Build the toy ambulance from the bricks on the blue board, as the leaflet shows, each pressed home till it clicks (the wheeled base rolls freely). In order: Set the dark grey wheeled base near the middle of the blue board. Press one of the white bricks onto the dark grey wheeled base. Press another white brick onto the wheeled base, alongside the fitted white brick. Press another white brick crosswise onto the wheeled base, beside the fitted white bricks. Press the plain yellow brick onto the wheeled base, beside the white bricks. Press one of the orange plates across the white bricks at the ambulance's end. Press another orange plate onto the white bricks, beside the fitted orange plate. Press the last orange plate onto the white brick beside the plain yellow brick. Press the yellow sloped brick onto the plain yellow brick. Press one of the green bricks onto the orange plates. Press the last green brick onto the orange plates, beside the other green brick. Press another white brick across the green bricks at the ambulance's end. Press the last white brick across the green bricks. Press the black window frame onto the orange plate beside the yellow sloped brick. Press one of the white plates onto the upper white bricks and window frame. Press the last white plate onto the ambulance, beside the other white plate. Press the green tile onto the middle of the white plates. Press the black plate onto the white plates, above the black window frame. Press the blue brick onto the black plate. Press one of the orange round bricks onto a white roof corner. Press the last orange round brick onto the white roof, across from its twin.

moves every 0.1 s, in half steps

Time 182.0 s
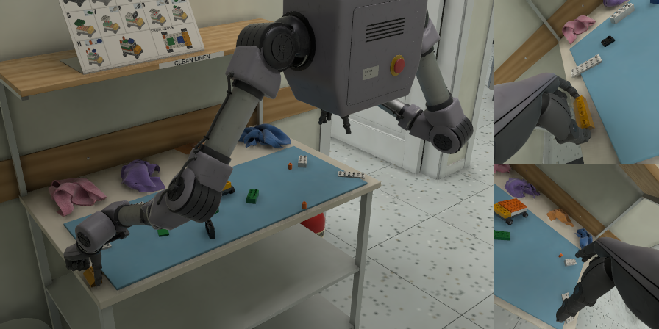C527 R572677670500600500439500579096t515488623i526605624m505606625r484606622l460602603e639652593 L394732545500600500566500425039t514490624i524416626m505456574r489460566l473462560e472644495

L509474508500492500500t502474496i498526496m500500497r500500497l500500497
L520470514500482500500t504462492i497537491
L529472519500472500500m500500497r500500497
L536476525500466500500t506462491i497537490m500500497r500500497l500500498
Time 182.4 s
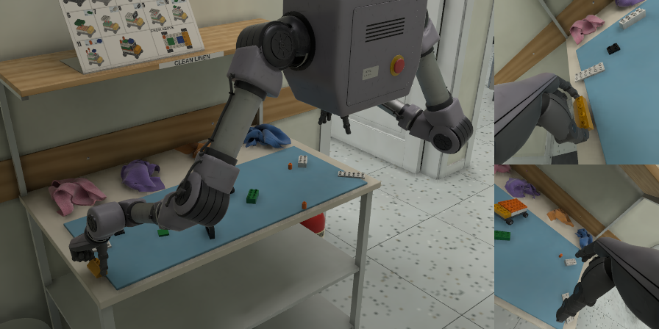C527 R572677670500600500439500579096t515488623i526605624m505606625r484606622l460602603e639652593 L398726548500600500577500436037t512489624i524418626m505456571r489460562l473462557e476644491

L536478527500464500500m500500497l500500498
L536480527500462500500m500500497r500500497l500500498
L538480527500462500500t508462490m500500497r500499497l500500498
L538482527500462500500
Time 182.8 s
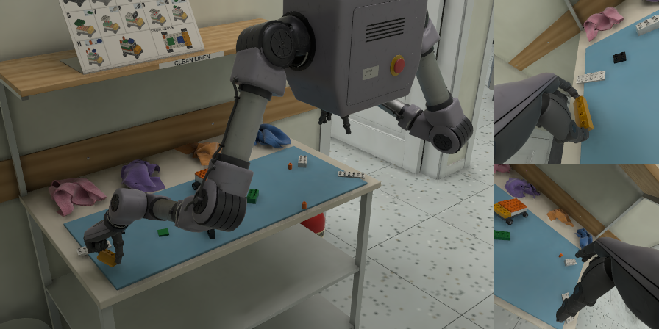C527 R572677670500600500439500579096t515488623i526605624m505606625r484606622l460602603e639652593 L405721553500600500591500458036t513488624i524417626m505456567r488459559l473462554e485648491

L536482527500462500500m500500497r500499498l500499498
L536484527500460500500
L536484527500460500500m500499497r500499498l500499498
L538486527500462500500
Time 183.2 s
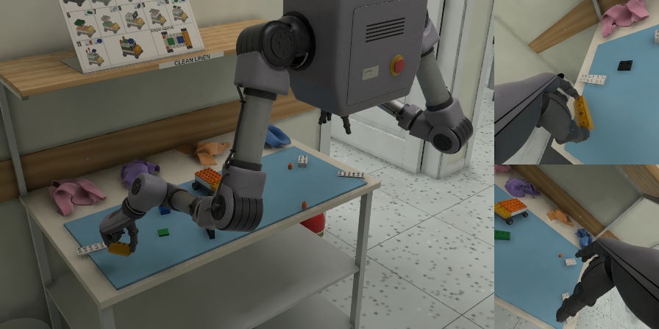C527 R572677670501600500439500579096t515488623i526605624m505606625r484606622l460602603e639652593 L413718559500600500599500485037t513488624i524417626m505456563r488458557l473461552e494653498

L536486527500464500500
L536486527500462500500r500499499l500499499
L536486529500462500500
L538488527500462500500
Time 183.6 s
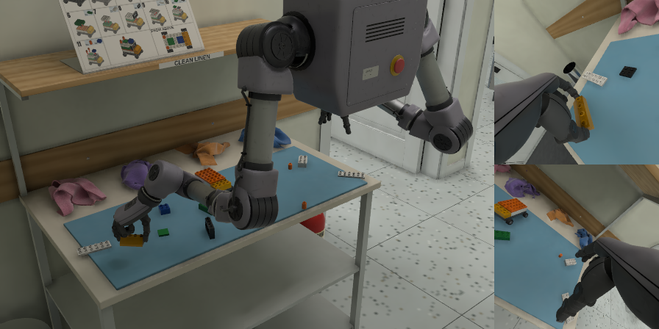C527 R572677670500600500439500579096t515488623i526605624m505606625r484606622l460602603e639652593 L419715563500600500600500508037t513488624i524417626m505455563r488457556l472460551e503658508

L538490527498462500500
L538490527498462500500
L536490529500462500500
L536492527500462500500
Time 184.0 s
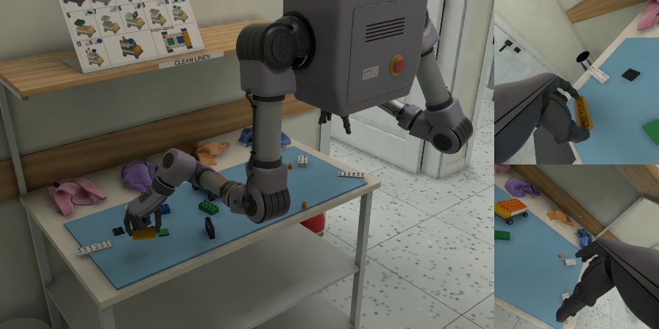C527 R572677670501600500439500579096t515488623i526605624m505606625r484606622l460602603e639652593 L428713569499600500593501538037t513488624i524417626m505455563r488457555l472460551e510661520

L536492527500462500500
L538494527500462498500
L536496525500464498500t508462490
L531498522498468500500
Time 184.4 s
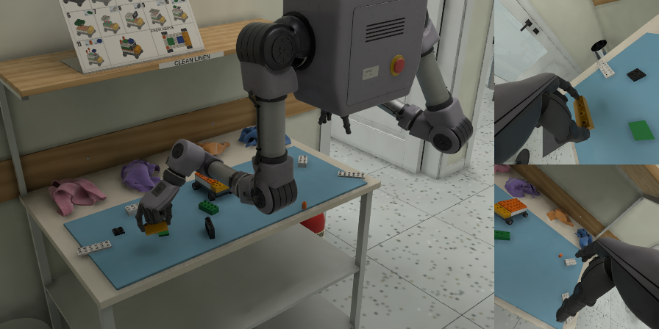C527 R572677670500600500439500579096t515488623i526605624m505606625r484606622l460602603e639652593 L435712574500600500581500558037t514488624i524417626m505455563r488457555l472460551e515662532

L525502519498472500500
L518506515500480500500
L513508508500488500500
L508506503500494500500
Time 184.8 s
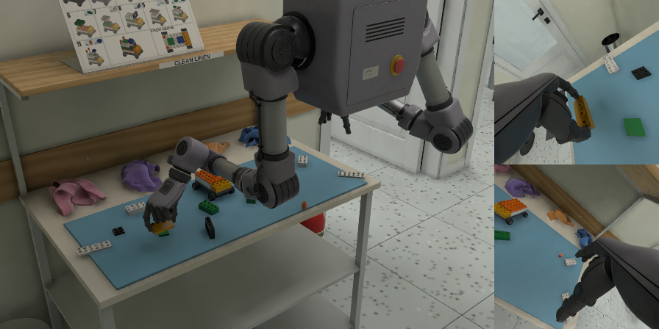C527 R572677670500600500439500579096t515488623i526605624m505606625r484606622l460602603e639652593 L439712577499600500572501570037t515488624i524417626m505455563r488457555l472460551e517661539

hold
hold
hold
B500499500
B502495500
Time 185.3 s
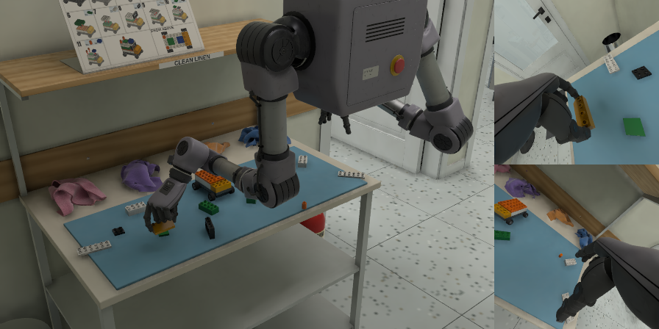C527 R572677670500600500439500579096t515488623i526605624m505606625r484606622l460602603e639652593 L439713577499600500571501571037t515488624i524417626m505455563r488457555l472460551e517661539

B507486500
B512475500
B517465500
B520456499
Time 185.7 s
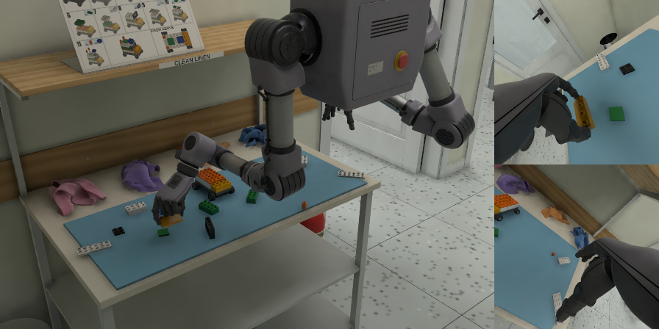C527 R576677679500600500439500579096t515488623i526605624m505606625r484606622l460602603e643652602 L443713586499600500571500570037t515488624i524417626m505455563r488457555l472460551e521661548

B524449499
B527442499
B529439499
B530436499
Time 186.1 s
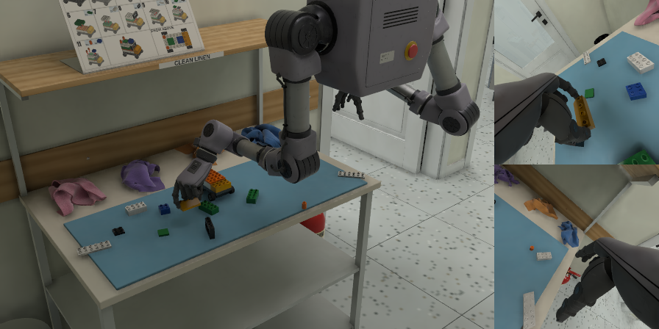C527 R590677705500600500439500580096t515488623i526605624m505606625r484606622l460602603e655652624 L457713612499600500571500570037t515488624i524417626m505455563r488457555l472460551e533661570

B530437500
B529438500
Lt505462490i497537490 B528440499
B526445499
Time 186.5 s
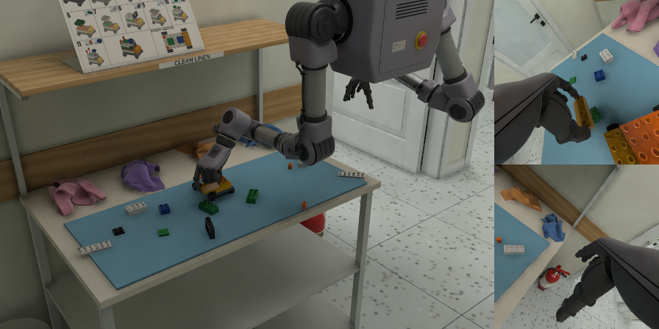C527 R603677730500600500440500580096t515488623i526605624m505606625r484606622l460602603e668652649 L470713637499600500571500570037t515488624i524417626m505455563r488457555l472460551e546661595

B523452499
B519459500
B514470500
B510479500
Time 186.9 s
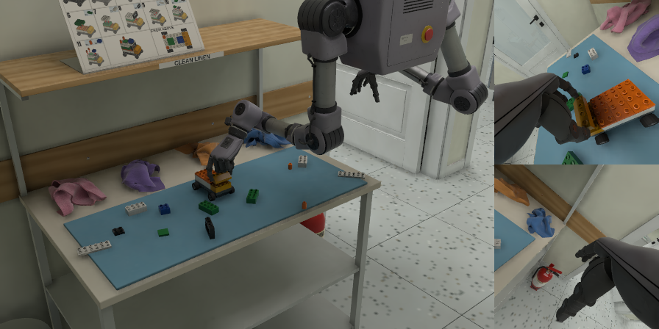C527 R611677744500600500440500580096t515488623i526605624m505606625r484606622l460602603e677652666 L477713652499600500571500570037t515488624i524417626m505455563r488457555l472460551e555661612

B505490500
hold
hold
hold
